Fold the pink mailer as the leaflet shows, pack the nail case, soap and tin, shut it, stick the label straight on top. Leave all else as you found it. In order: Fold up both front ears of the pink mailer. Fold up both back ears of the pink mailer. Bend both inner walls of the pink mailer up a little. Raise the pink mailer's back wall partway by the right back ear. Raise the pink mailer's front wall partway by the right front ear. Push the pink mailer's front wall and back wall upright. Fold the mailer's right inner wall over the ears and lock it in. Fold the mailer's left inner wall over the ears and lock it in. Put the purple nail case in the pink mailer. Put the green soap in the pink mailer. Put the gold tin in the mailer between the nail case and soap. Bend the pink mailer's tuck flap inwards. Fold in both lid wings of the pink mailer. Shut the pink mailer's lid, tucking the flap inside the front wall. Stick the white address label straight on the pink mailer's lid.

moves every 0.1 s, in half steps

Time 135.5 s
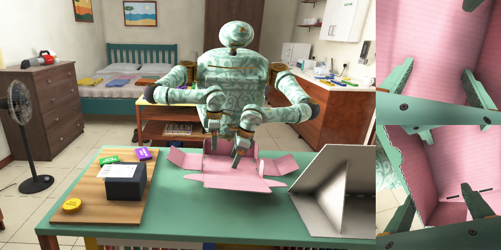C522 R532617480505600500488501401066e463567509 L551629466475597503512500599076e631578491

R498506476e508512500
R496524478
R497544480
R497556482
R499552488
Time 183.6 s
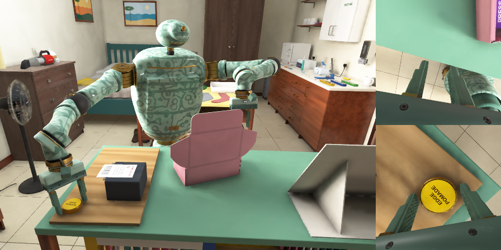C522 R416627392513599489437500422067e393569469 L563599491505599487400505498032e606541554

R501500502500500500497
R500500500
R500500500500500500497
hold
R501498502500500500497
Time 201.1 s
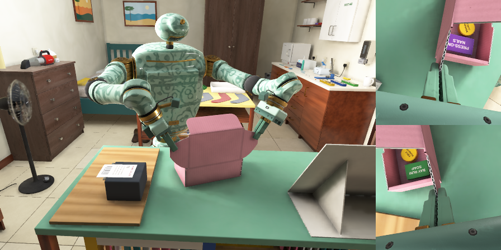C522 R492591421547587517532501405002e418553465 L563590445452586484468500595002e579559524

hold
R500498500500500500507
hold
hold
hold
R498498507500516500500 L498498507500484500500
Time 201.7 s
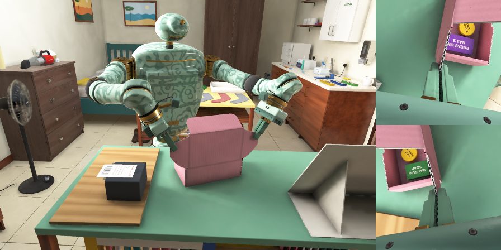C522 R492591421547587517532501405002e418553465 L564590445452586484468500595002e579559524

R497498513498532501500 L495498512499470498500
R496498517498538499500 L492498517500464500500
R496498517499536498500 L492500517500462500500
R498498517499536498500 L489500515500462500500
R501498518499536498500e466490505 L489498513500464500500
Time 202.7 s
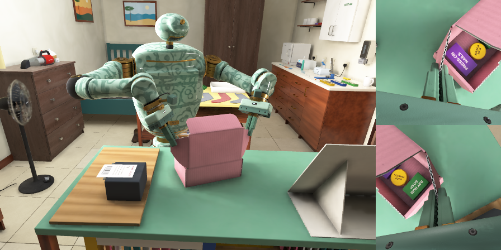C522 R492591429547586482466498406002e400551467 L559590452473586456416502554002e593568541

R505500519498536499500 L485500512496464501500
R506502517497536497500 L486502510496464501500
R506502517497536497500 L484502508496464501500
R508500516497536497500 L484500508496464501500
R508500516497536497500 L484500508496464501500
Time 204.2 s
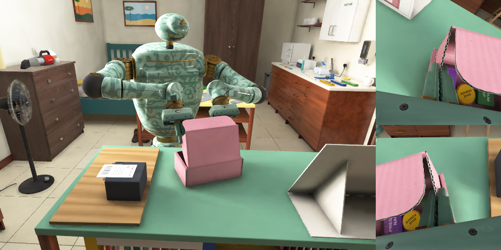C522 R498596442523565427404501471002e416550464 L546595459526564428406499465002e589575539

R492526518464502487500 L493526520464500489500
R494528516464502487500 L494528516462500487500
R496530516462500487500 L494530516462500487500
R495530514462500487500 L495530514464500489500e499530527
R494530510464502489500e502580522 L495530512464500489500e497524521
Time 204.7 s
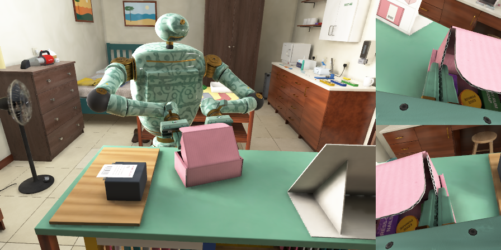C522 R497604447529533410405503470002e418565467 L545603463533532411406498465002e589586548

R496528507466502490500e495586528 L496528509466500488500
R497518505478500493500e497556521 L496518507478502493500
R499506502
hold
R500500500500502500500
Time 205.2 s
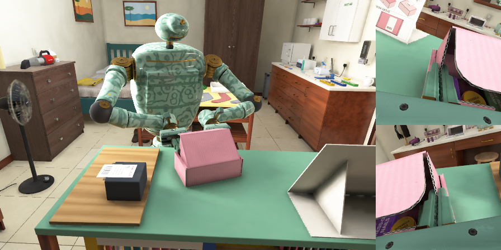C522 R496608448531516406405503469002e417576470 L544607464534515407406497466002e588589550

hold
hold
L499500502500500500520
hold
hold
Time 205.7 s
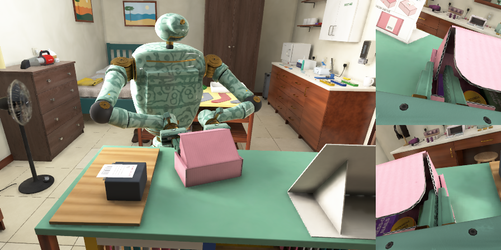C522 R496608448530516406405503470002e417577471 L544607464534515407406498465022e588590550

hold
L500498506
L495492538508502500500
L497486569518504499497
L520484561532506496500e540470535
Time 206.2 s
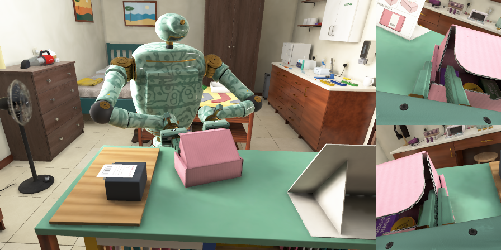C522 R496608448530516406405503470002e417577471 L543606472532521408406500467021e590590555

L544484534547510492500e553436521
L552476509558514491503e553414507
L547468496560518491508e542408495
L541460489560520491500e531406486
L536458487558522491507
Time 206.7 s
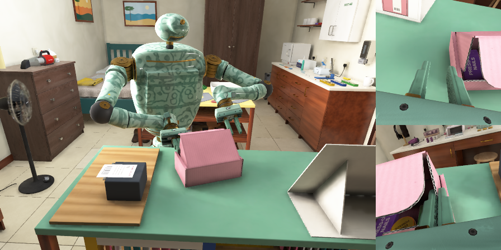C522 R496608448530516406405503470002e417577471 L555599475524561424403520486027e602569556

L526456487555526490500
L513456486552532486509
L496454485546540486500
L484456486542544487509
L480458485540546488500
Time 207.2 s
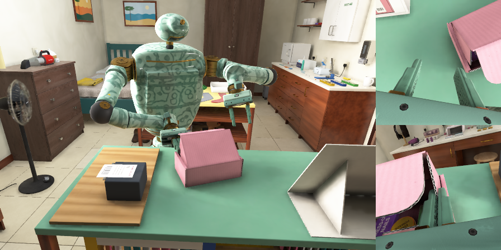C522 R496608448530516406405503470002e417577471 L557587471514587452409530528052e601551546

L475460484538548488510
L463468483535550491500
L449480480530552496511
L432496476525556502500
L419506475524556506509
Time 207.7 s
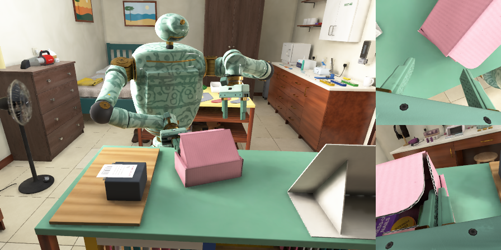C522 R496608448530516406405503470002e417577471 L545580465502597477436519575073e589544531

L417514474523554509500
L421524473523548509500
L428552471523534510500
L441572472523518510500
L466554482
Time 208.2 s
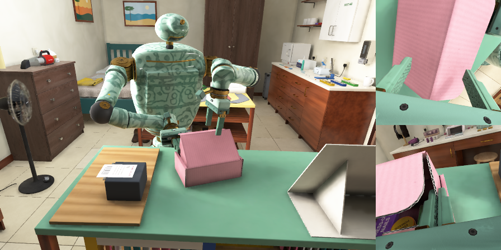C522 R496608448530516406405503470002e417577471 L525590458488599501467495594082e570550517

L488520495502500501500
hold
hold
L499506504500500500500
L498510507
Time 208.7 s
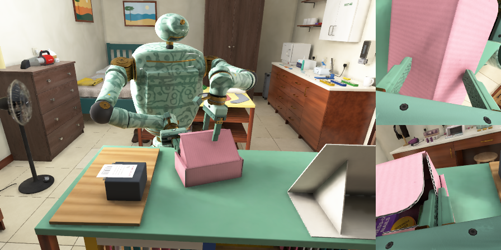C522 R496608448530516406405503470002e417577471 L524593457488599503468493594082e568551516

L498512509
R500498500500500500520 L498514509500502500503e503518503
L497508505500502500503
L499502502
hold
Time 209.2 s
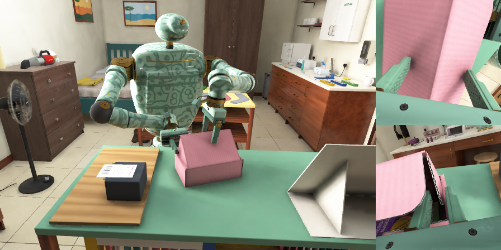C522 R496608448530516406405503470022e417577471 L523596459488599503469493595085e569554516

R498498507
R486494533503500503500e483526515
R472488553506500507500e473540522
R465488540514498513497e465516509
R461492510519496518500e459480494
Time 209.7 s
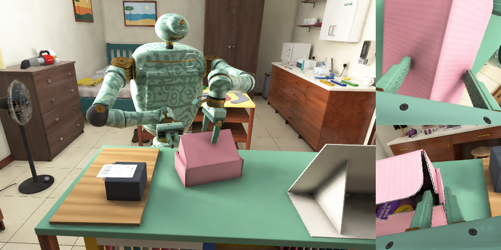C522 R490606455530525408405498469019e412581473 L523596459488599503469493595085e569554516

R461492492523494523500e455456487
R462492487525494525500e455446487 L500500500498500499488
R469490485521494524500e464446489 L499504498489500497500
R480488485514492521497 L500510494478500493481
R485488483511490520500 L503512489473500491500
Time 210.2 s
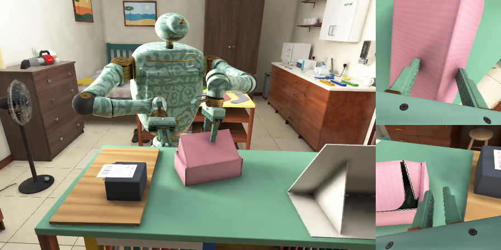C522 R482604452528547416409485461016e401568470 L524597458491599492469505595058e571556518

R485488483511490518500 L505510486473500491490
R483488484511490518500 L505508486473500492490
R483486484511490520500 L505508488475500492490
R485486483511492520500 L506506490477500491500
R485488481511492520497 L504506491482500492495
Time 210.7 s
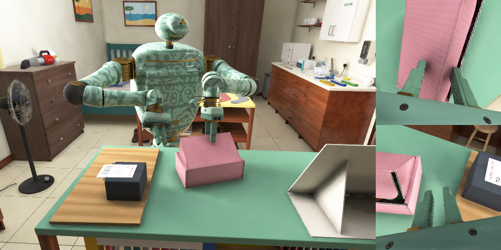C522 R478600447526560424417474451016e395558469 L525599455499595470470528591036e575560521

R485488481511490520500 L502506493489500497500
R485488483511490518500 L501506498
R489492490507496511500
hold
R500498500
hold
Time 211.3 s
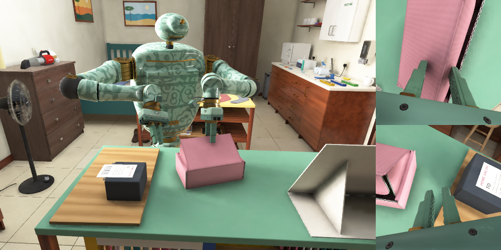C522 R476598444523567429422469445013e392552470 L525599454500594467470531590036e575561522

L500500500
hold
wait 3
R498502501
R498504501 L501502502
R500502500501498502500
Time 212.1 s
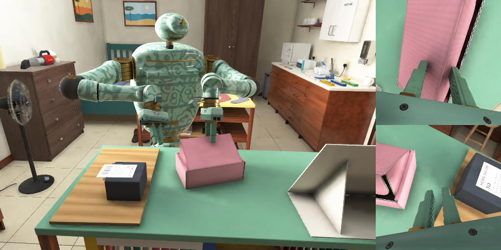C522 R475599444523567429422469445013e392552470 L525599454500594467470531590036e575561522

R500500500
hold
hold
L501508502500500500494
L500514506502500499490
L499520511507500502500
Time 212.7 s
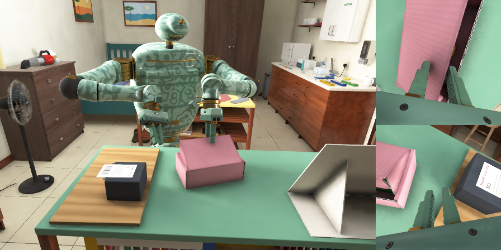C522 R475599444523567430423469444013e392552470 L525600455500594467470531590028e576562522

L496524516512500505534
L492524525520500507500
L488524534525500508535
L489522528527500509500
L493522520527500509500
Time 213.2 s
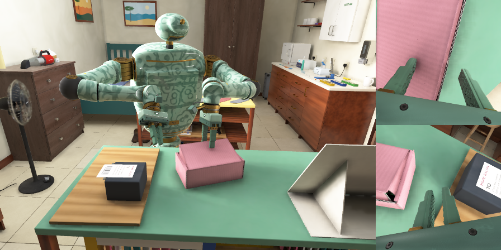C522 R475599444523567430423469444013e392552470 L523606461494598484469513594068e575563522

L497520511522500507500
L498520507516500504500
L499518504509500504500
L499516502
hold
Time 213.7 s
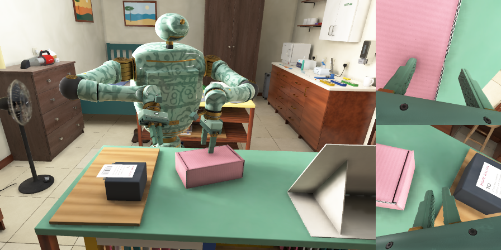C522 R476599444523567430423469444013e392552470 L522611462490599496468500595068e572564520

L499504502
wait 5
L499504502
hold
hold
R496492493487484512500 L507468486502500501485
